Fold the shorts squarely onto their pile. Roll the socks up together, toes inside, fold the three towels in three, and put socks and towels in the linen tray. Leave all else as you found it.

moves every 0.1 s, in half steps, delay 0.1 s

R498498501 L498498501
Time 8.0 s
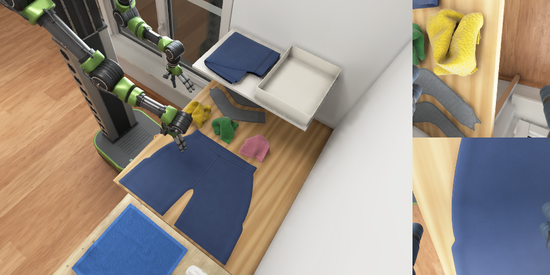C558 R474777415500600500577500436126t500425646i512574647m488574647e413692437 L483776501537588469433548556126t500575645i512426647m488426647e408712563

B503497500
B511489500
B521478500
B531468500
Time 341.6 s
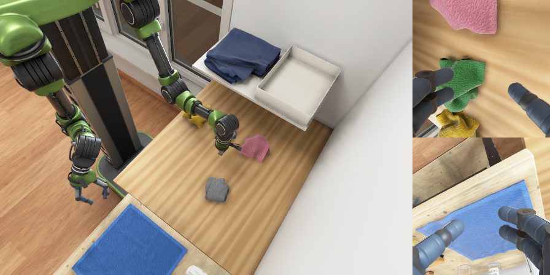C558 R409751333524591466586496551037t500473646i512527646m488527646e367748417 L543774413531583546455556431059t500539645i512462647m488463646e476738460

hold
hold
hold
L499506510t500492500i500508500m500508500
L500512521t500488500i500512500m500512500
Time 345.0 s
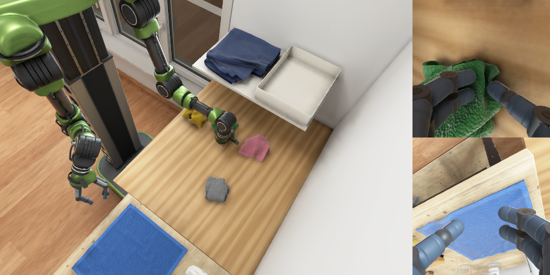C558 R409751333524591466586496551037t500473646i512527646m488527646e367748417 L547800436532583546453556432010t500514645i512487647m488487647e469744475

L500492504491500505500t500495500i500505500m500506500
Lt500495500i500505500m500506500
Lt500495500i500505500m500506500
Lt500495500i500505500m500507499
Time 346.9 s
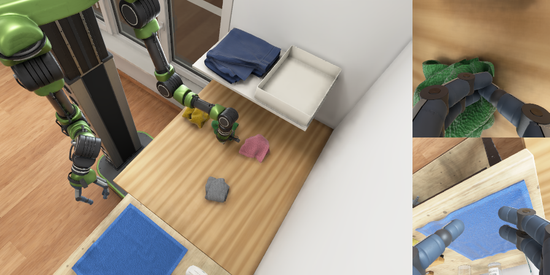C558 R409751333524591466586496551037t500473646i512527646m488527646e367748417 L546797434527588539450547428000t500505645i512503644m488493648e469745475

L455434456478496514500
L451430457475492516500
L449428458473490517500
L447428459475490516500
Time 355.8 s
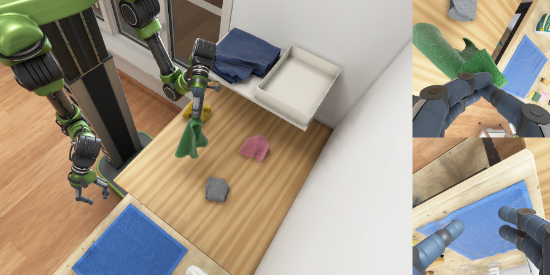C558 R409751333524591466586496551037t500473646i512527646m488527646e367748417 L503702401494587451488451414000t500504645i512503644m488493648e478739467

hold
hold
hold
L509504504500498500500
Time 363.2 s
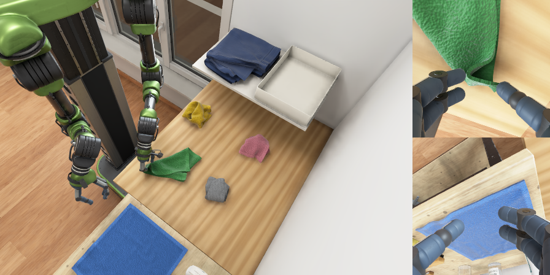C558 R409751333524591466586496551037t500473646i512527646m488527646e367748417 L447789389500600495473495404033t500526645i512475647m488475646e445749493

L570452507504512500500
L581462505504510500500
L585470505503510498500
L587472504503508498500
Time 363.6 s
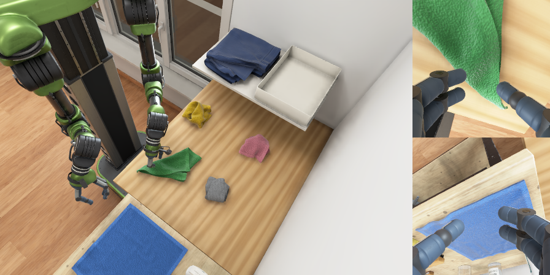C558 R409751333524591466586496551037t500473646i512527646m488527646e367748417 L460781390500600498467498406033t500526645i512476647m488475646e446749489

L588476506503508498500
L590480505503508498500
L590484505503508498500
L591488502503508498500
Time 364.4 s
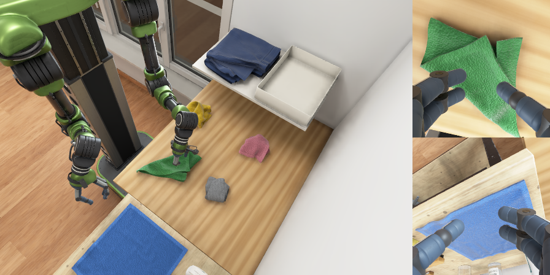C558 R409751333524591466586496551037t500473646i512527646m488527646e367748417 L490777391501600501458502409033t500526645i512476647m488475646e455747476

L591498502505508497500
L588498501504510495500
L577496498504508495500
L559498499503506498500
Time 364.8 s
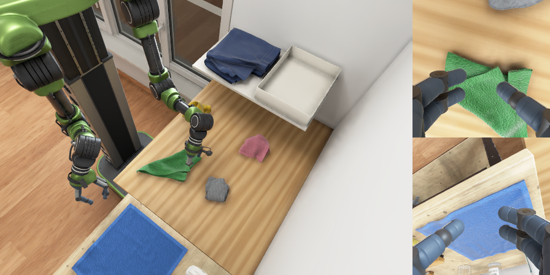C558 R409751333524591466586496551037t500473646i512527646m488527646e367748417 L506777391503600504453505412033t500526645i512476647m488475646e462745470

L535498501
L517498502
hold
hold
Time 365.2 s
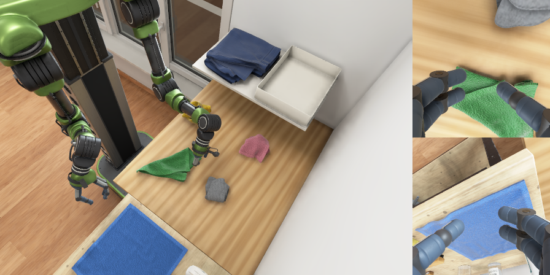C558 R409751333524591466586496551037t500473646i512527646m488527646e367748417 L510777391503600505452506412033t500526645i512476647m488475646e464744468

hold
R512500505506496499500t500499500i500501500m500501500 L497500504499498498500t500503500i500497500m500497500
R524502507511492496500 L498502508499494498500
R545504511521486493500 L493502513497488499500t500503500
R558506513527480492500t500499500 L494504517498484501500
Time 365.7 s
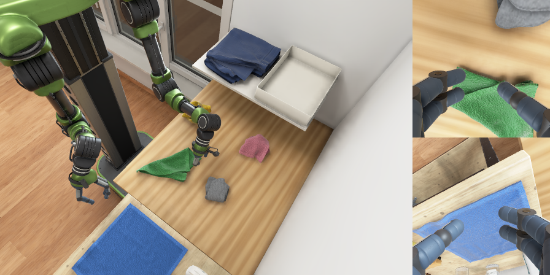C558 R411751334526592470585493553038t500472646i512527646m488527646e369749414 L510777391503600505454506412038t500528646i512473647m488473646e464744469

R566510516531478490500 L493506520498482501500
R552510512525482491500 L494506517498484501500
R530506508515488494500 L493504513498488501500
hold
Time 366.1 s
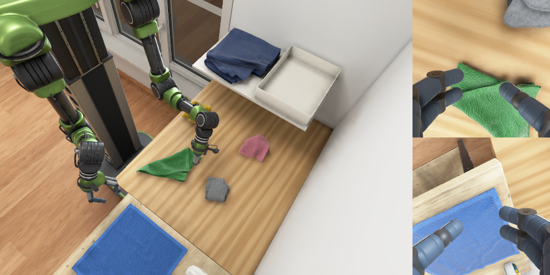C558 R422753336534594489577480560039t500471646i512528646m488528646e374749408 L509778394502600504463504407039t500529646i512473647m488472646e461746473

R502498503
hold
hold
hold
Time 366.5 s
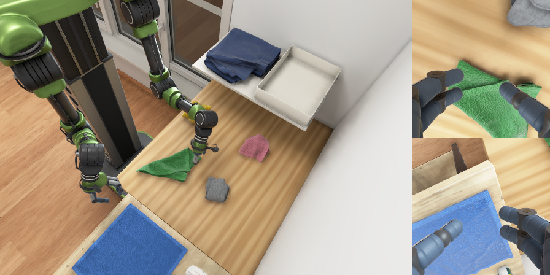C558 R422753336534593490576479561039t500471646i512528646m488528646e375749407 L508779395502600504464504407039t500529646i512473647m488472646e461746473

hold
hold
R499500503 L499498503
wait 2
R512500509501498497500 L497500504500496500500
R526504518502496495500 L497502506497492499500
R545508527503490489500 L497506511497486499500
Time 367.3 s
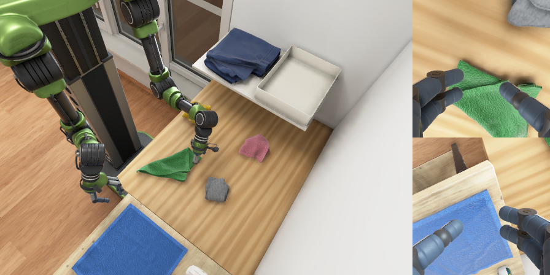C558 R423753337535593490576478561039t500471646i512528646m488528646e374749407 L508779395502600504465504406039t500529646i512473647m488472646e460746474

R558514534506488485500 L496508514498482501500
R569518537506486483500 L495510516498478501500
R573522537505484481500 L494510515498478501500
R573524537505484481500 L494512515496476500500
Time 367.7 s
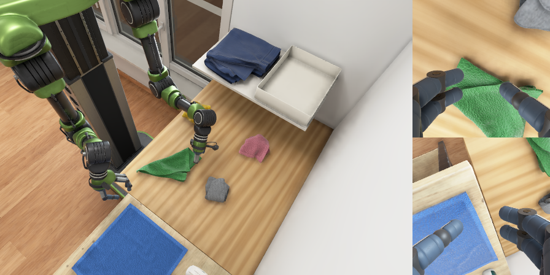C558 R434756342542590496570471565039t500471646i512528646m488528646e373749409 L508780397501600503475503403039t500529646i512473647m488472646e458747477

R572528535507484480500 L494514515496476500500
R573530532507484480500 L493514516496476500500
R571532529507482480500 L493516516498476501500
R569532525509482483500 L492516514498478501500
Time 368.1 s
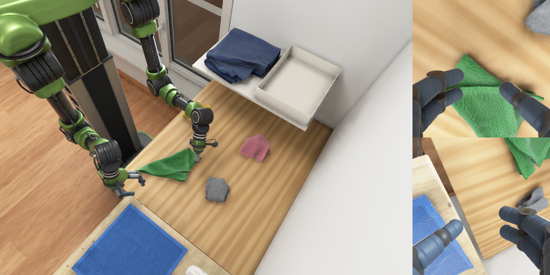C558 R446761348552585503559461570039t500471646i512528646m488528646e372749409 L507782399501600500489501401039t500529646i512473647m488472646e454748481

R565532521514480488500 L492516514498478501500
R560532517521476493500 L492516511498480501500
R555532513526474497500 L492514511500482500500
R553532509528474501500 L494516510500482500500
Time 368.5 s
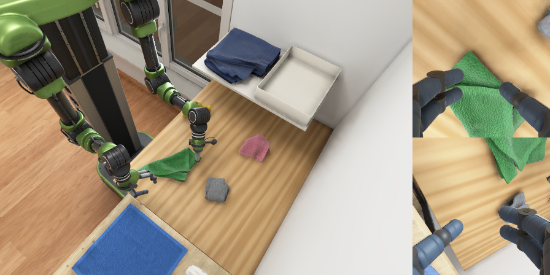C558 R458767352555581521546450573039t500471646i512528646m488528646e377749405 L506786401500600500503500400039t500529646i512473647m488472646e452749484

R551532508529472502500 L494514510499482498500
R551534508529472502500 L493516508499482498500
R550536507529472502500 L491516509500484500500
R551540506529472502500 L491518509500484500500
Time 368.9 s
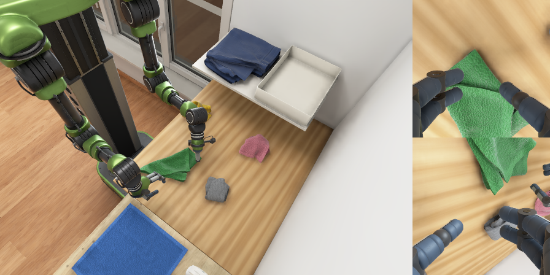C558 R466772354550577540537439570039t500471646i512528646m488528646e385748397 L505788402500600500512500401039t500529646i512473647m488472646e450749486

R550542504531472501500 L491518509500484500500
R550542504531472501500 L491520509500482500500
R549544502529472502500 L491520509500482500500
R549546502529472502500 L493520508500482500500
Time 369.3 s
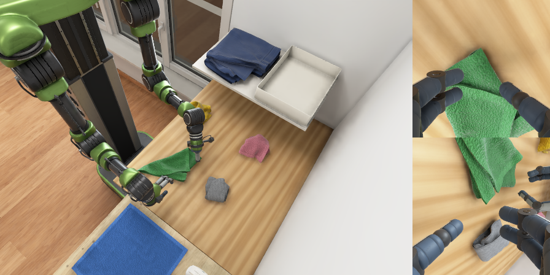C558 R475779355540569560527428564039t500471646i512528646m488528646e395745388 L504791403500600500521500402039t500529646i512473647m488472646e448749489

R547546501527474503500 L493520508499484498500
R541540500524478502500 L493518508500486500500
R531530501517482502500 L493514508500490500500
R519518501510488501500 L496508505500494500500
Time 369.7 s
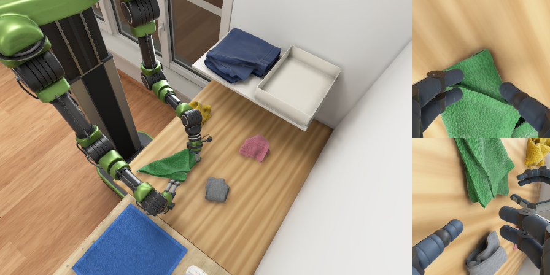C558 R482787356529558576519419555039t500471646i512528646m488528646e406740380 L503795405500600500530500405039t500529646i512473647m488472646e446749491

hold
R501502502
hold
hold
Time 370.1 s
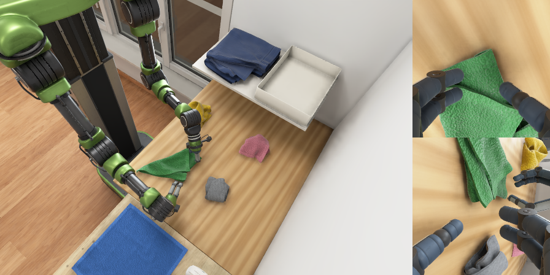C558 R484788356525556579517417553039t500471646i512528646m488528646e408738378 L502796405500600500532500405039t500529646i512473647m488472646e446749491

R501506506t500504500i500497500m500496500
R502514512t500505500i500496500
R505524520t500505500m500496500
R507532526t500505500i500496500m500496500
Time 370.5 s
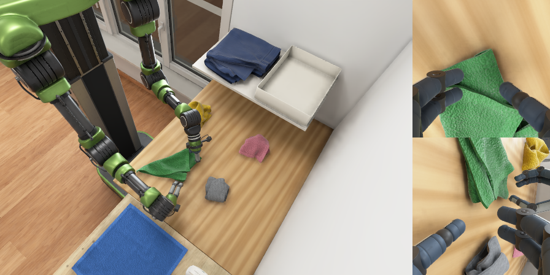C558 R485791357526556579518417553032t500475646i512525646m488524646e408739379 L502796405500600500532500405039t500529646i512473647m488472646e446749491

R509534532t500503500i500496500m500496500
R512534537t500507498i500495499m500495499
R512528542t500501500i500498500m500498500
R515520544t500507498i500496499m500496499
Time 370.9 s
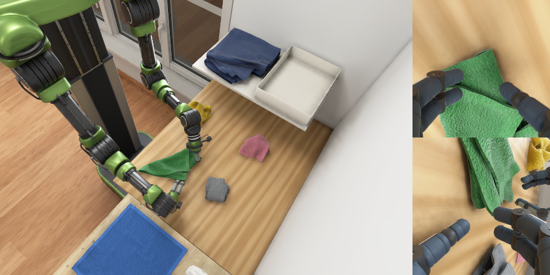C558 R486796363525556579518417553022t500481645i512520646m488520646e408739381 L502796405500600500532500405039t500529646i512473647m488472646e446749491

R515510547t500498501i500500501m500501501
R516506549
R515502551t500496501
R514502550
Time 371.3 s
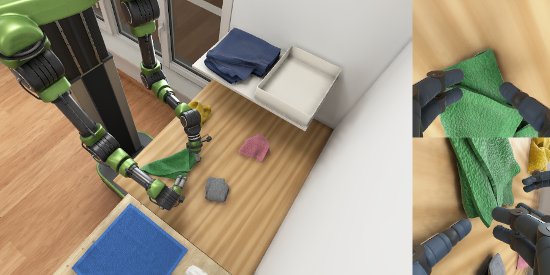C558 R489798371526556579518417554024t500479645i512520647m488520647e407741385 L502796405500600500532500405039t500529646i512473647m488472646e446749491

R513500543
R510498534
hold
R501498511
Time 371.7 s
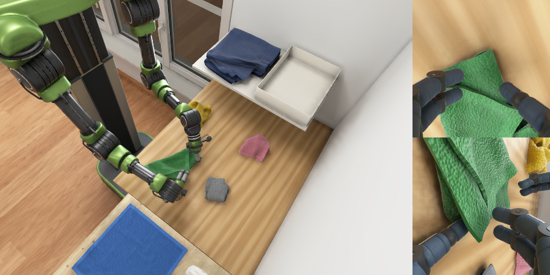C558 R491798377526556579518417554025t500479645i512520647m488520647e407741387 L502796405500600500532500405039t500529646i512473647m488472646e446749491

hold
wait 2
Rt500505500i500495500m500495500
hold
Rt500505500i500495500m500494500
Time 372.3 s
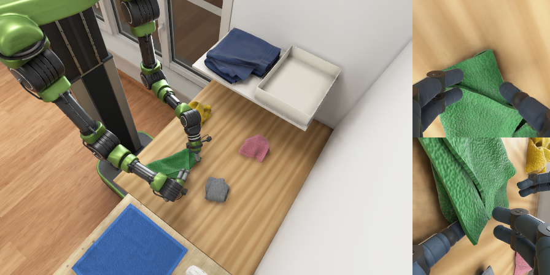C558 R491798377526556579518417553019t500482645i512517647m488518647e407741388 L502796405500600500532500405039t500529646i512473647m488472646e446749491

Rt500505500i500495500m500494500
Rt500505500i500495500m500494500
Rt500505500i500495500m500494500
Rt500505500i500495500m500494500
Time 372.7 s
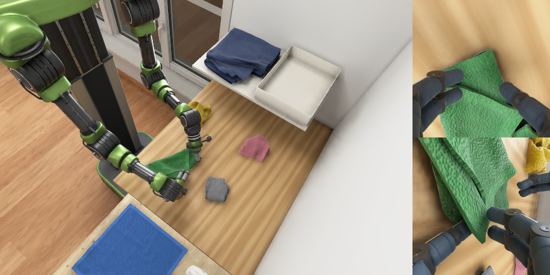C558 R491798377526556579518417553008t500487645i512512647m488511647e407741388 L502796405500600500532500405039t500529646i512473647m488472646e446749491

Rt500505500i500495500m500494500
Rt500505500i500494500m500494500
Rt500505500i500494500m500494500
Rt500505500i500494500m500494500
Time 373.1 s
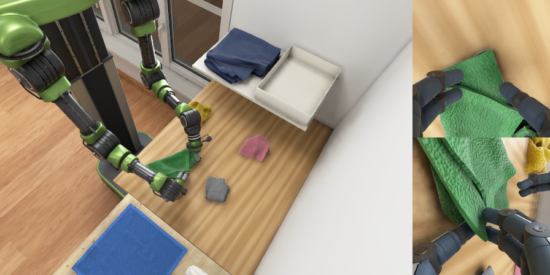C558 R491798377526556579518417553000t500491646i512508647m488506647e407741388 L502796405500600500532500405039t500529646i512473647m488472646e446749491

Rt500506499i500493499
Rt500503499i500496498m500498499
Rt500514493i500486494m500489495
Rt500525485i500478488m500480489
Rt500532479i500472484m500475485
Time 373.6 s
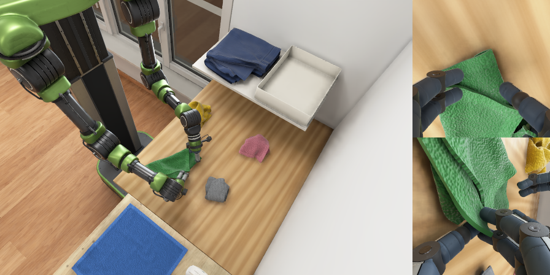C558 R491798377526556579518417553000t500494646i512506648m488500646e407741388 L502796405500600500532500405039t500529646i512473647m488472646e446749491

hold
hold
Rt500527481
R498496501500502500500 L501494506497500499500
R495488498500506500500m500480487 L503482514491500496500
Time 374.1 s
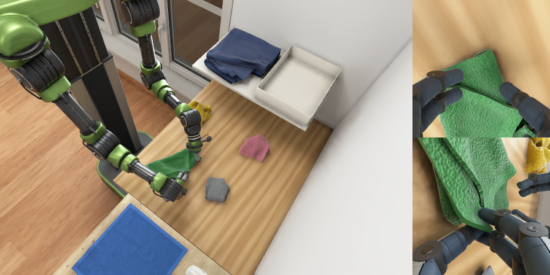C558 R491798377526556579518417553000t500498644i512505647m488497645e407741388 L503795405500600500532500405039t500529646i512473647m488472646e446749491

R494470497498512501500 L509470525484502495500
R490446494497516502500 L511458535477504492500
R489428492496520500500 L513452539473504492500
R489420492497522499500 L511454535475504491500
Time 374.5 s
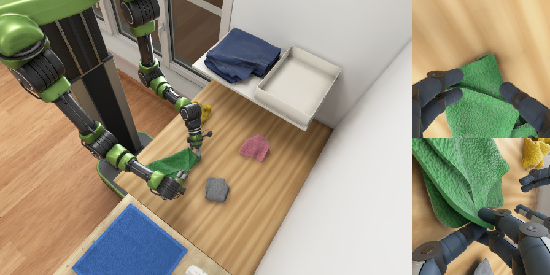C558 R490789376533558574524419553000t500498644i512505647m488497645e403743389 L505789410504599486530486406039t500529646i512473647m488472646e441749497

R489418492498526497500t500526482 L508462530477504492500
R491422491500530491500 L505470522480504493500
R491422491502534487500 L504476519481504495500
R492420490503536485500 L503480517482504496500
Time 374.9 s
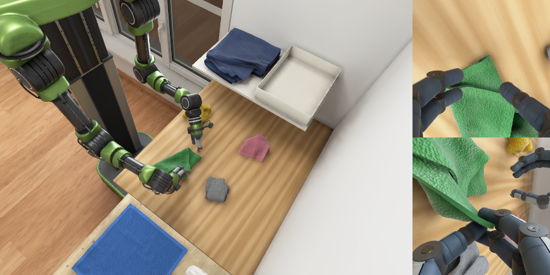C558 R489778374546557568528418550000t500498644i512505647m488497645e397745392 L506784413507597476527475407039t500529646i512473647m488472646e435748502

R495414491503536485500 L500482516484504495500
R497412490503536485500 L499482514485504494500
R498414492504534486500 L501482513486502496500
R500414491504534486500 L501484513486502496500
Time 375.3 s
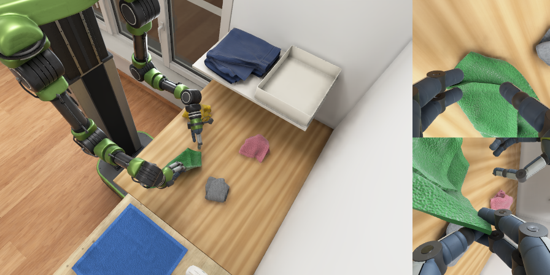C558 R489763372564551557531415542000t500499643i512505647m488496645e392747395 L506781416509594467524466409039t500529646i512473647m488472646e430747504

R500414491504532486500 L500486512486502496500
R501414493504534486500 L498488513486504496500
R503412494497532486500 L498486513486504496500
R504412495487528484500 L500486512485504497500
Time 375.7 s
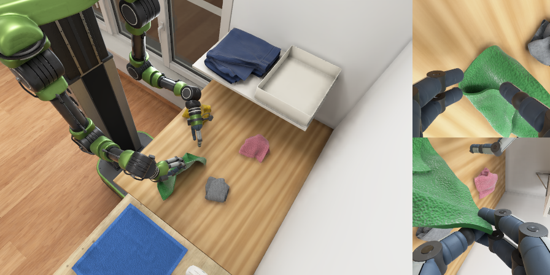C558 R490749370578545544532412535000t500499643i512505647m488496644e389747397 L506779417510591459522458412039t500529646i512473647m488472646e427747505

R505412497476524486500 L499486510485502497500
R508412498472522486500 L497486511486502496500
R510412497468522488500 L497486511486502496500
R511412496467522486500 L497488511487502498500
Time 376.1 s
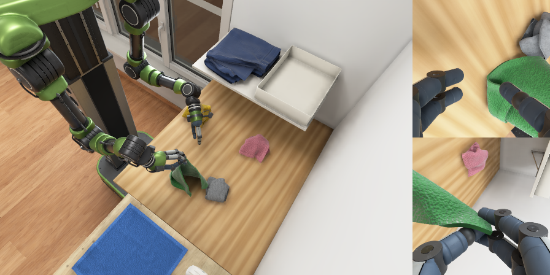C558 R491735369586544526530415544000t500499643i512505647m488496644e390747398 L506776419512587452520450415039t500529646i512473647m488472646e423746506

R511412496465520487500 L497490511487502498500
R512412498465520487500 L499490510487502498500
R514412497466520489500 L499490510487502498500
R515414498466520489500 L498490508487502498500
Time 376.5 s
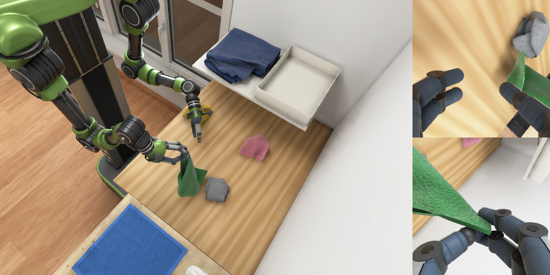C558 R494720368591541507531423556000t500500643i512505647m488496644e395747398 L506775420512583445518444419039t500529646i512473647m488472646e420745506

R515422498469520490500t500524484 L496490509489502497500
R511436499474516490500 L497492506491502496500
R507452501482512492500
L497496502496502500500
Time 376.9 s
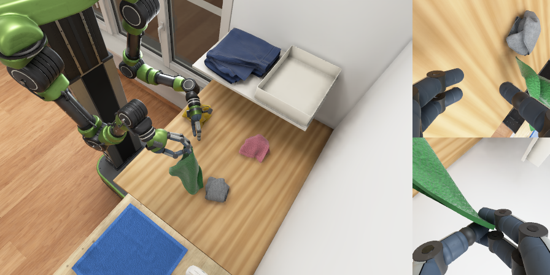C558 R496709367593536492532431565000t500500642i512505648m488496644e401745399 L506773421513580441516439422039t500529646i512473647m488472646e418744505

R500488500
hold
hold
L498500501
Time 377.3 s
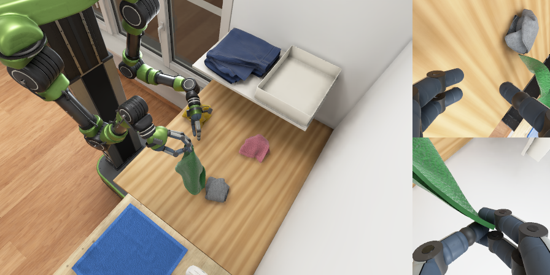C558 R497707367593535490533432565000t500500642i512505648m488496644e401745399 L505773421512579440516439423039t500529646i512473647m488472646e418744505

hold
hold
hold
hold
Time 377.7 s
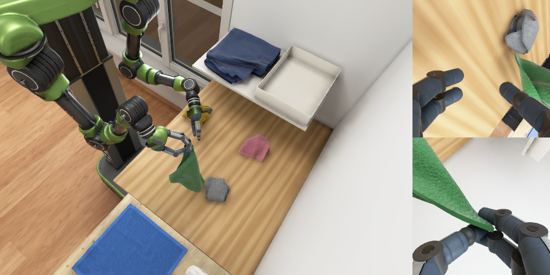C558 R497707367593535490533432565000t500500642i512505648m488496644e401745399 L506773421512579440516439423039t500529646i512473647m488472646e418744505

hold
hold
L498498501
hold
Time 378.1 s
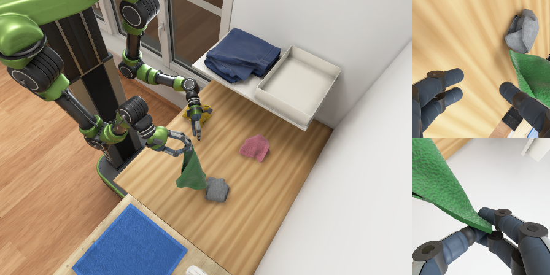C558 R497707367593535490533432565000t500500642i512505648m488496644e401745399 L506773421512579440516439423039t500529646i512473647m488472646e418744505

hold
hold
hold
hold
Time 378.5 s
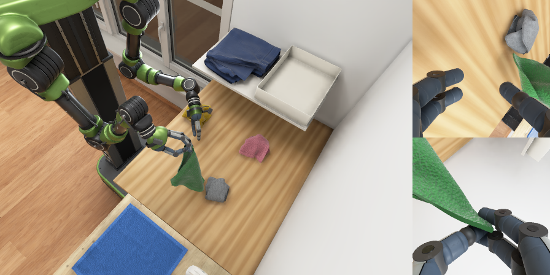C558 R497707367593535490533432565000t500500642i512505648m488496644e401745399 L506773421512579440516439423039t500529646i512473647m488472646e418744505

hold
hold
hold
hold
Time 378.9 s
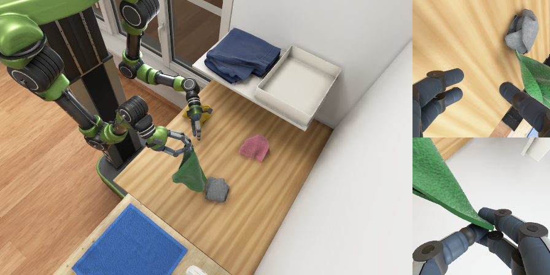C558 R497707367593535490533432565000t500500642i512505648m488496644e401745399 L506773421512579440516439423039t500529646i512473647m488472646e418744505

hold
hold
hold
hold
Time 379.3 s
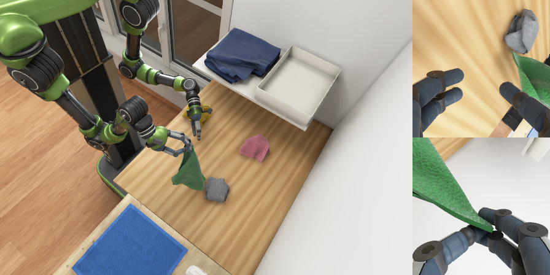C558 R497707367593535490533432565000t500500642i512505648m488496644e401745399 L506773421512579440516439423039t500529646i512473647m488472646e418744505

hold
hold
hold
hold
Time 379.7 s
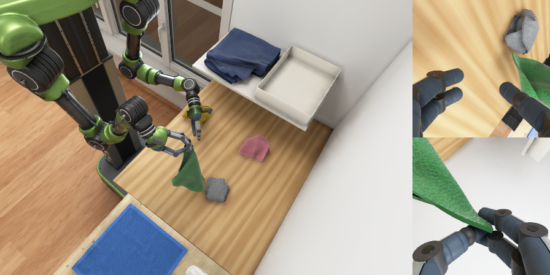C558 R497707367593535490533432565000t500500642i512505648m488496644e401745399 L506773421512579440516439423039t500529646i512473647m488472646e418744505

hold
hold
hold
hold
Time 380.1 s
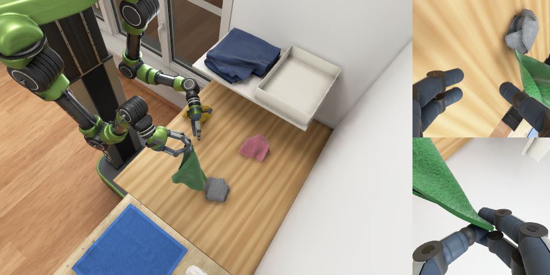C558 R497707367593535490533432565000t500500642i512505648m488496644e401745399 L506773421512579440516439423039t500529646i512473647m488472646e418744505

hold
hold
hold
hold
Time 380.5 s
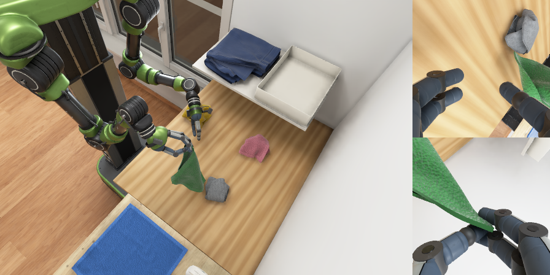C558 R497707367593535490533432565000t500500642i512505648m488496644e401745399 L506773421512579440516439423039t500529646i512473647m488472646e418744505

hold
hold
hold
hold
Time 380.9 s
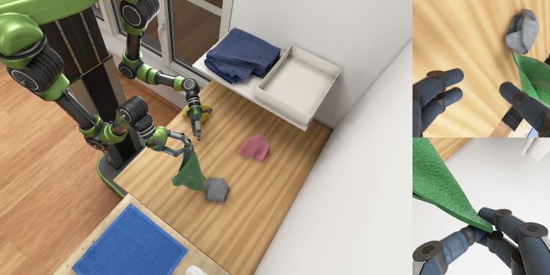C558 R497707367593535490533432565000t500500642i512505648m488496644e401745399 L506773421512579440516439423039t500529646i512473647m488472646e418744505

hold
hold
hold
hold
